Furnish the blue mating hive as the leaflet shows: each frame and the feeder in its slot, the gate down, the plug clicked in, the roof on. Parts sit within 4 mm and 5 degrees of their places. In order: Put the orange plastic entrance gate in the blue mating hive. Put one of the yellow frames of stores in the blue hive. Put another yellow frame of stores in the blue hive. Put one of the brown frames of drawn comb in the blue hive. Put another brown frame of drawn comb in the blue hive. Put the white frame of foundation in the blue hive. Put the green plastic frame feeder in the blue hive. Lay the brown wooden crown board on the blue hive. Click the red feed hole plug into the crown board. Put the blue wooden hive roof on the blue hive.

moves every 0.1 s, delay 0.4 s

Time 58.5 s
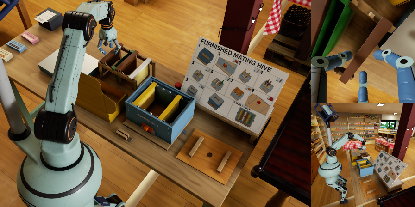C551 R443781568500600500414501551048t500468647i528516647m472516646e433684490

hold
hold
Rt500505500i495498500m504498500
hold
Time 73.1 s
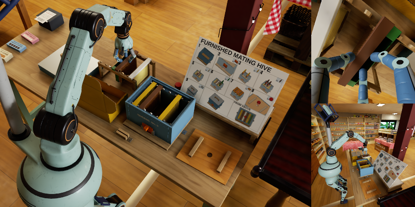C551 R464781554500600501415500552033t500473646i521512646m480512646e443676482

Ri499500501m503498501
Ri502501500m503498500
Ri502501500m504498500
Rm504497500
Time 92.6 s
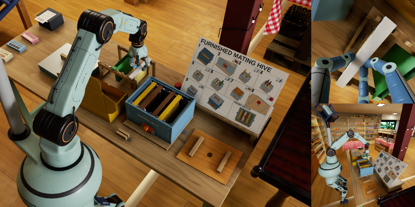C551 R482784542500600500413500550014t500475647i503508646m491507644e452674477

R500465500i493486493m507491495
R500456501
R500451501
R501452499
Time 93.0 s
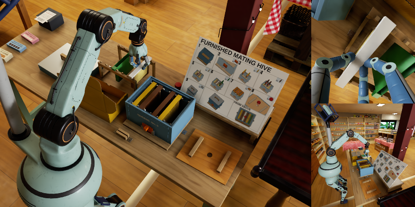C551 R482779542500600500413500550014t500475647i503508646m491507644e451671475

R501458497
R503466492t500516493i494486493m506491495
R508478481499500499500
R512488469
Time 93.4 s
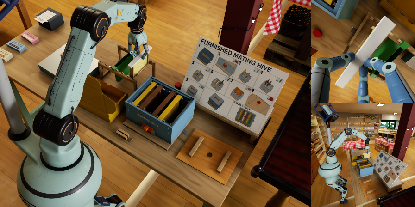C551 R482759542500600500413500550014t500474647i504507646m491506644e448664469

R515495460i495486494m505492496
R518498455499500499500
R519500453
R518500452498500499500
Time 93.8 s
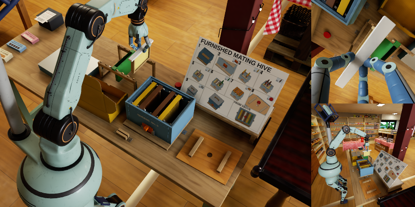C551 R485749534501600500413501550014t500474647i504507646m491506644e447657462

R518500453
R518500454t500517493i496486495m504491496
R518500455499500499500
R516500459498500499500
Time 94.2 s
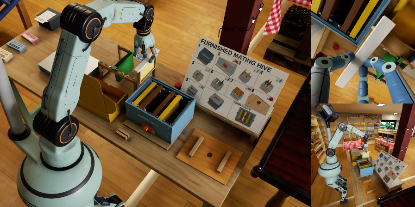C551 R493748513502600499413503550014t500474647i504506646m491506644e447650450

R512500467498500499500
R509500477
R504500489
R501500498
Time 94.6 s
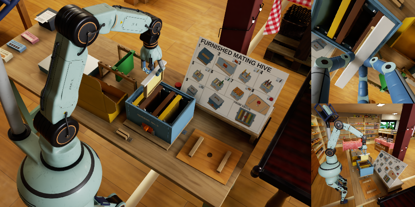C551 R501749494503600498413504549014t500474647i504506646m490506644e446646441

hold
Rm503491497
R500504500499500499500
R500514500498500499500
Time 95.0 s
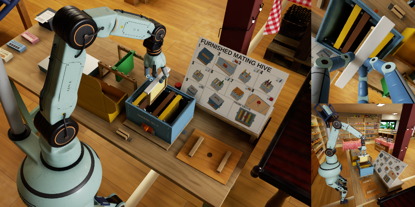C551 R504749487504600497413505549014t500474647i504506646m490506644e445645438

R500526501497501499500
R500538501
R500544500
R500545499
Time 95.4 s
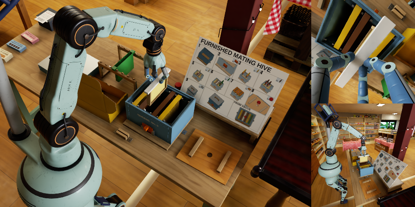C551 R504751487505600496413506549014t500474647i504506646m490505645e446646439

R499542499
R499531500
R500520500
R500509500
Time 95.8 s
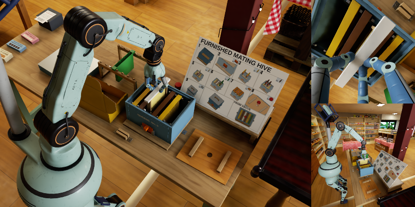C551 R504770488505600494414508550014t500474647i504506646m490505645e453651447

hold
hold
R500502500503500498500
R499503500506499496500
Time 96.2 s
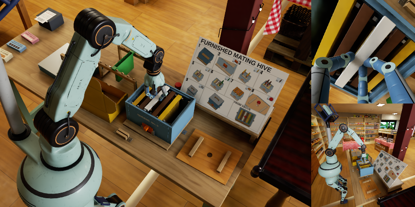C551 R504780488505600494414508550014t500474647i504506646m490505645e457655450

R498503498
R498503498501500499500
R500504500
R501505501499500501500
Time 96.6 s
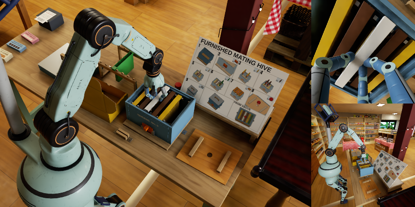C551 R504780488508600498414508550014t500474647i504506646m490505645e456654449

R501506500498500501500
R500507500498500501500
R499505501t500518492i497487495m504491496
hold
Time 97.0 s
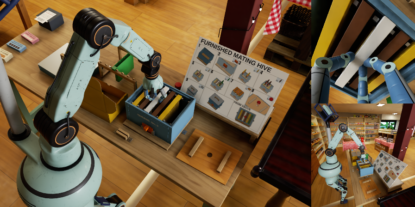C551 R504782488509600499414508550014t500474647i504506646m490505645e457655450

hold
R498500501495500498500
R498496502491499496500
R497494503491499495500
R498493502492499494500
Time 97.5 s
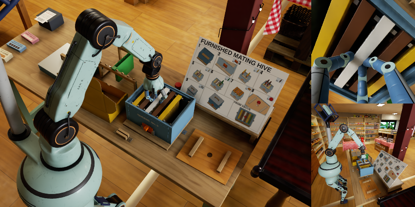C551 R504783488508600497414508550014t500472647i504505646m490504644e458656451

R499496501495499496500
hold
R500500500499500500500
hold
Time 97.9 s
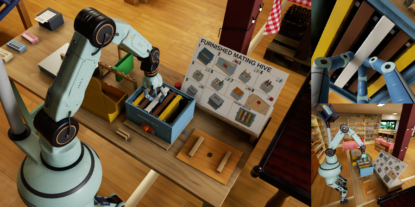C551 R503781488514598487414519548014t500472647i504505646m490504644e455656454

hold
R500502500502501499500
R500503500503501498500
R500504499
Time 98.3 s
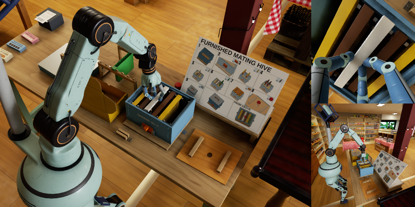C551 R503781488516597483414522546014t500472647i504505646m490504644e455656454

R499504498
R500504499499500500500
R500506500498500501500
R500508501498500502500
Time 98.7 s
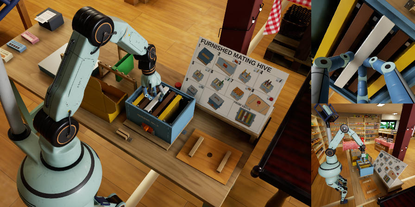C551 R503782488518597485415523548014t500472647i504505646m490504644e455656454

R500510501498500502500m502493497
R499510500i497490496m501494499
Rt500519494i488492492m509498496
hold
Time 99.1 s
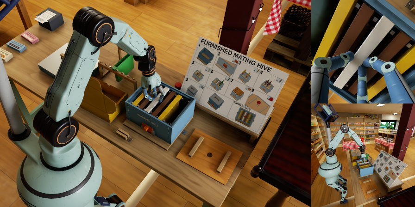C551 R503783488517597485415523548013t500471647i504504646m491503643e456657455

hold
R500500501500500500500
hold
hold
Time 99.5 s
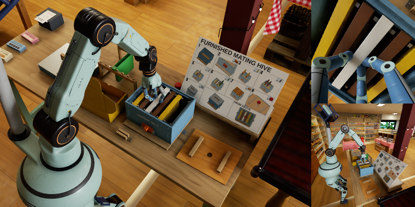C551 R503783488516597484415522548013t500470648i503503645m491501643e456657455

R499502501
R500500500500500500500
hold
Rt500517494i490490491m509495494
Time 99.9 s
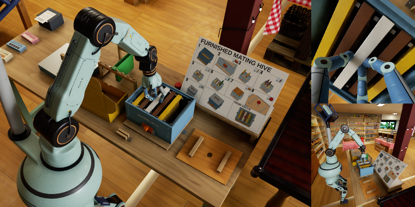C551 R504783488516598485415522549013t500471648i503504645m491503643e456657455

hold
R500500500i491490491m508495494
hold
Rt500516494m508494494
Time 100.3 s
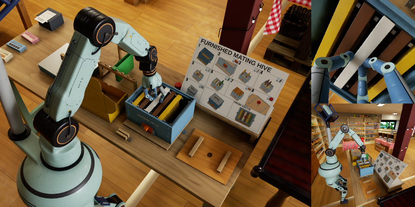C551 R504783488516598485415522549013t500472648i503505646m491504644e456657454

hold
Rm507494495
Rt500509497i496494496m503496497
Rt500501500i502499500m498500500
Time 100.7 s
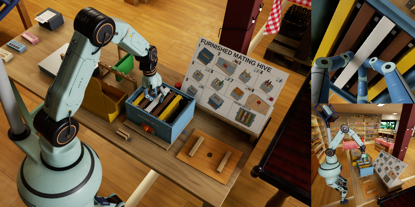C551 R504783488516598485415522549013t500472648i503505645m491504643e456657454

Rt500498500i504501500m496501500
Rt500496499i506502500m494502500
Rt500492499i515507501m487507502
Rt500491498i524511501m483510503
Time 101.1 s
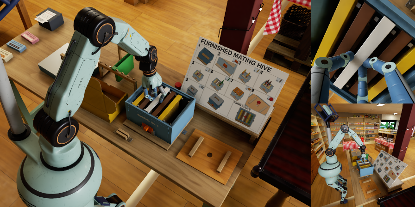C551 R504783488516597485415522549014t500472648i503506645m491504643e456657454

Ri526512501m482513504
Rt500492500i522511501m483514505
R499503501i516510501m484514505
R497505501498500501500i511510501m485515505
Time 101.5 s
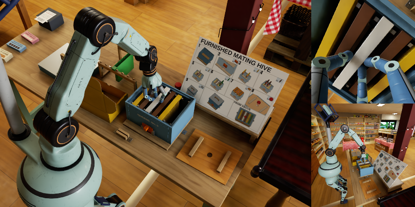C551 R504782488516598485415522549025t500468647i511508644m485505642e456657454

R497503501497499501500t500493501i507508502m484516505
R497495501t500493502i505508503m484517506
R497491502t500493502i502507503m484518506
R498494502t500501501i498506502m486518504
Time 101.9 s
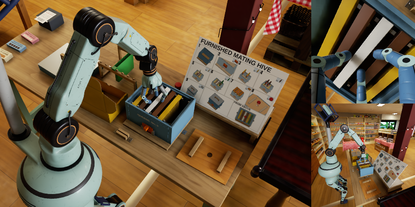C551 R504782487517597485415522549046t500466645i532513644m477508643e456657454

Rt500508500i496504502m488518503
Rt500510499i494503501
R498501503t500508500i493502501m491518502
Rt500504500i492501500m492518502
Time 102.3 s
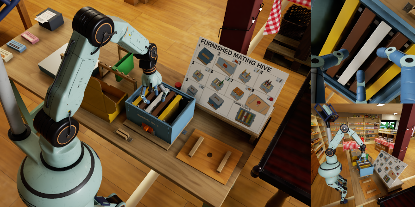C551 R504779487516597483415522548059t500459647i536518647m471510647e455656453

R500498503501500501500i493500500m493518502
R503493503503501502500i493500499
R510493503506502505500i497498499m494519501
R518497501509504508500i500496499m495516501
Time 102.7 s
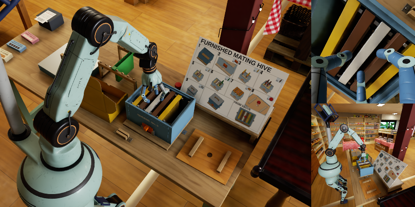C551 R504779487516597483415523548051t500469647i531519648m470512647e454655453

R521501500511505509500m499507500
R520503500510504507500m506490499
R513505500507503504500m508485498
R504507499m507487498
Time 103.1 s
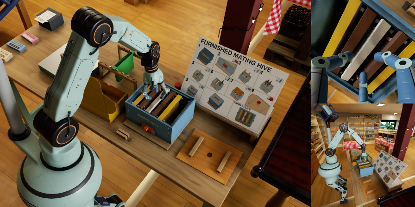C551 R506776488510599489415515551053t500470647i524518647m467527649e457655451

R499506499
R498505498500500500500m502497499
R498503498
R499502499
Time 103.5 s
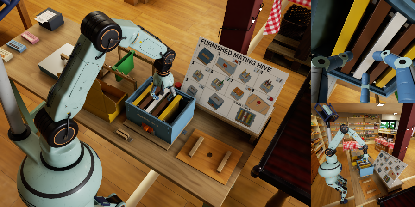C551 R513778488501600500418500557047t500470647i526515647m471520648e463658449

R500498501
R501493502
R502492502
hold
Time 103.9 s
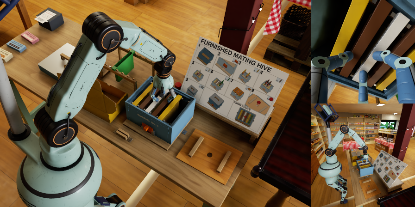C551 R513780488501600501418500557044t500470647i526515647m474515646e463658449

hold
R500500500
hold
hold
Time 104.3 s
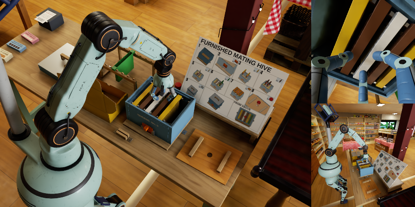C551 R513778488501600500418500557044t500470647i526515647m474515646e462657449

hold
hold
hold
R498489503501500499500t500505500i496497500m504498500
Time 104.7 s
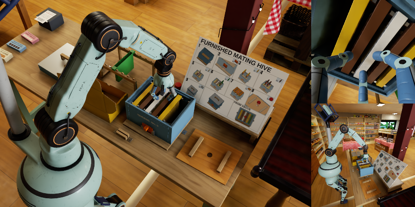C551 R513778488501600500418500557044t500470647i526515647m474515646e462657449

R494480508502500498500
R485482517504500496500t500505500m504498500
R477489528507500493500t500503499i496498499m503498499
R471495537510500491500t500507498i491495497m508495497
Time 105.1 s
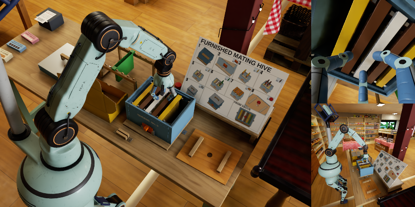C551 R513776489501600501418501557043t500471647i525515647m475515646e461656448

R467500541512500491500t500501500i499500500m501499500
R465502543512499493500t500499501i502501501
R466502542511499496500
R467503543508499500500m498501501
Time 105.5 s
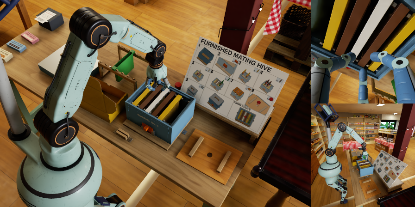C551 R504770500511599511418503557030t500477646i520511646m480512646e452651447

R467503544505499502500t500499500
R467503545501500504500
R467503544497500505500
R467503545493499507500
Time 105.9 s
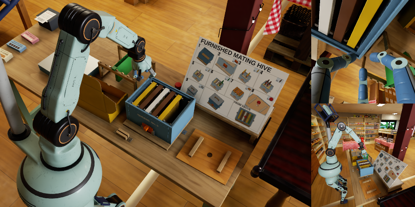C551 R489771519517595526418500557032t500476647i521512647m479512646e446651452

R468503545490499508500
R468506545487500508500
R470510542486500507500
R478517530489500504500
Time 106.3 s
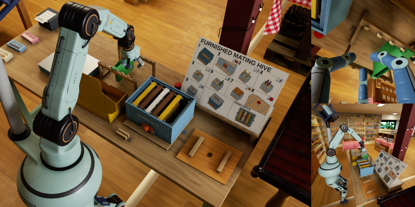C551 R474772539511597521418497556033t500475647i521512647m479512646e443657463

R488522517494500502500
R495523507
R499519502
R500511500
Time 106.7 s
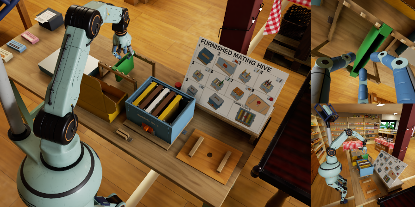C551 R461777555502600502418500557033t500475647i521512647m479512647e441673481

R500504499
hold
hold
Ri495497500m504498500
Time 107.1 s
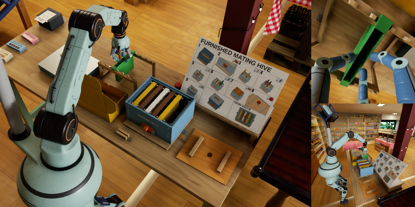C551 R460784557501600500418501557033t500475647i521512647m479512647e441679485

hold
Rm504497500
Ri500500499m505497500
hold
Rm505497500
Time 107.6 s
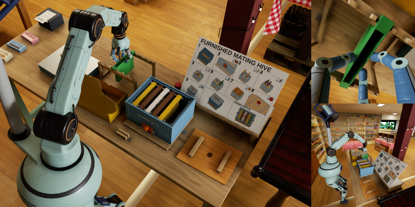C551 R460785557501600500418500557032t500475647i520511647m480512647e441678485

Rm505496500
Rm506496499
Rm506495499
Rm507495498
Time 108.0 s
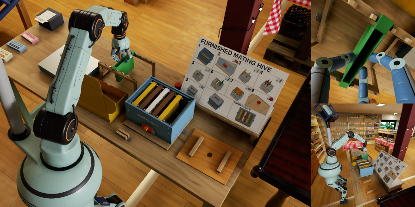C551 R460785557501600500418500557028t500474647i519511646m484510647e441678485

hold
Rm507494498
Rm507494498
hold
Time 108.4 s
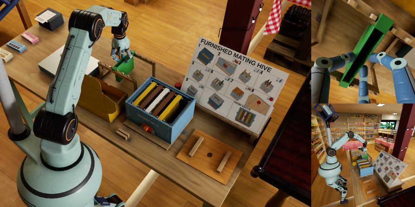C551 R460784557501600500418500557027t500474647i519511646m487509648e441678485

Rt500504498i498499499m505494496
Rt500509496i491495496m511491492
Rt500515494i485491492m517487487
Rt500516494i485491492m519486487
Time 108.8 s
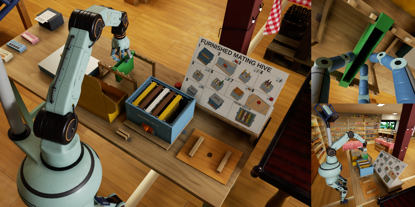C551 R460784557501600500418500557025t500474647i519511646m490508649e441678485

Ri490493494m516486488
Rt500516493i494493496m512486490
Rt500516494i495493497m511485491
Rt500515494m510485491
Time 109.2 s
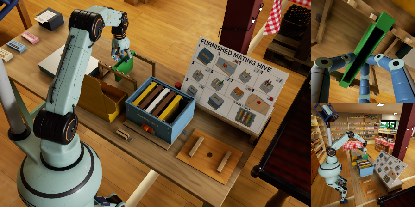C551 R460785557501600500418500557015t500475646i510508643m496508645e441678485

hold
R500498500
R500490500i496492496m510484490
R500480500
R500467500
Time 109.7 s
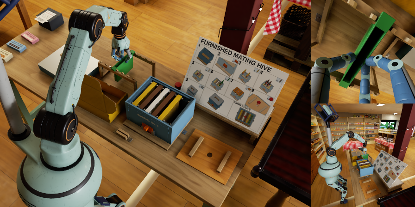C551 R460785557501600500418500557015t500475647i510508643m497508646e441678485

R500457501t500516493m508483491
R500451501
R501451500
R503457497t500517493i496493497m506483492
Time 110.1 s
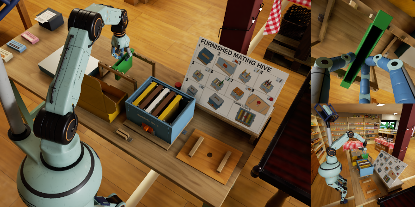C551 R460779557501600500418500557015t500475647i511507643m498507645e440674482

R506465493
R513477483499500500500
R521487473
R527493465m505482492
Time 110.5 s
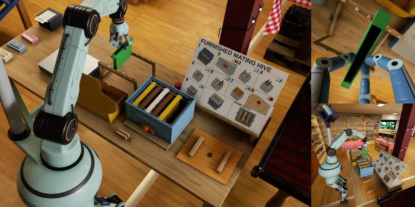C551 R460757557501600501418500557015t500474647i511507643m498507645e439667476

R530496461i497494498
R531498460499500499500
R532499459
R532500459
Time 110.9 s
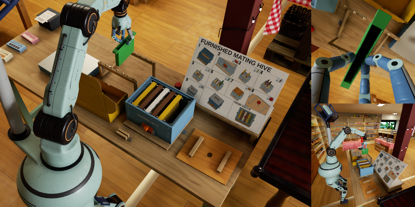C551 R467749548501600500418500557015t500474647i511506643m498507645e441660468

R531500459499500499500
R531500458
R531500459499500499500t500518492i498493497m504482492
R532499459
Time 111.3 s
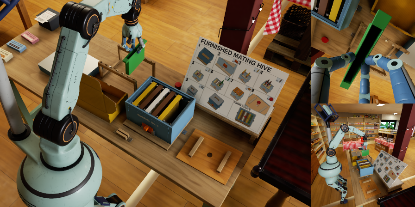C551 R481748530501600500418501557015t500474647i511506643m497507645e445654457

R532499459499500499500
R531500459
R531500459499500499500
R531500459
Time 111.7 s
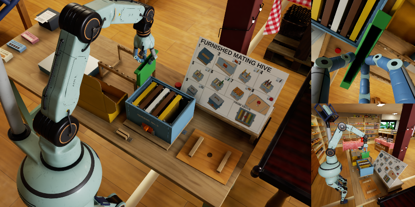C551 R495748512502600499418502557015t500474647i511506643m497507645e447650448

R531500460498500499500
R531500460i499493498m504483493
R530500461499500499500
R525500467
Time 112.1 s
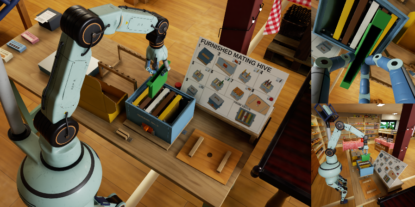C551 R509748494503600499418503557015t500474647i511506643m497506645e451648442

R518500476
R509500488
R503500496
R501499500499500499500
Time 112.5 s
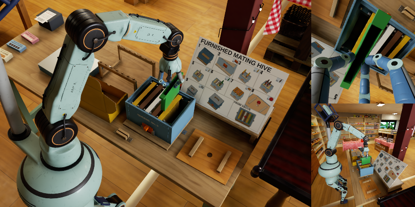C551 R523748477504600498418504557015t500474647i512506643m497507645e455648437

hold
hold
R501509502499504499500
R501519504497506499500
